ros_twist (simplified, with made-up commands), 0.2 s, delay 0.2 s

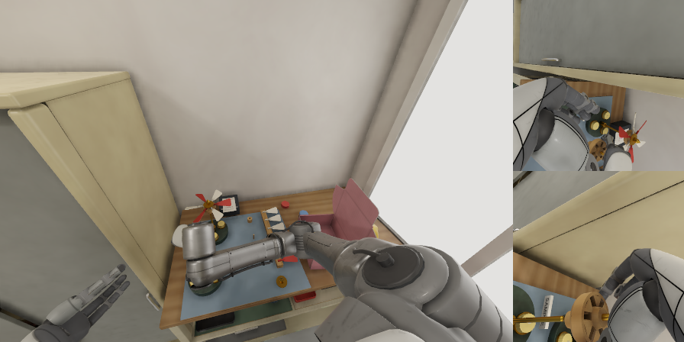R 558 -64 1062, 30 -36 -88, 77 63 0, 36, tips 13 14 134, 16 84 135, 7 48 68, -11 47 60. L 466 115 1212, 54 -84 -1, -45 -30 84, 104, tips 9 10 133, 25 -112 135, 6 -113 135, -11 -113 131. Base. Camera 129 -48 1626, 69 -45 -56, -55 -84 0

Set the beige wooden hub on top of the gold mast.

right_twist: {linear: {x: -0.002, y: 0.000, z: -0.058}, angular: {x: 0.00, y: 0.00, z: 0.00}}
right_gripper: {position: 0.021}
right_thumb: {thumb_x: 0.000, thumb_y: 0.000, thumb_z: 0.000}
right_index: {index_x: 0.000, index_y: 0.000, index_z: 0.000}
right_middle: {middle_x: 0.000, middle_y: 0.000, middle_z: 0.000}
right_ring: {ring_x: 0.000, ring_y: 0.000, ring_z: 0.000}
left_twist: {linear: {x: 0.000, y: 0.000, z: 0.000}, angular: {x: 0.00, y: 0.00, z: 0.00}}
left_gripper: {position: 0.104}
left_thumb: {thumb_x: 0.000, thumb_y: 0.000, thumb_z: 0.000}
left_index: {index_x: 0.000, index_y: 0.000, index_z: 0.000}
left_middle: {middle_x: 0.000, middle_y: 0.000, middle_z: 0.000}
left_ring: {ring_x: 0.000, ring_y: 0.000, ring_z: 0.000}
cmd_vel: {linear: {x: 0.000, y: 0.000}, angular: {z: 0.00}}
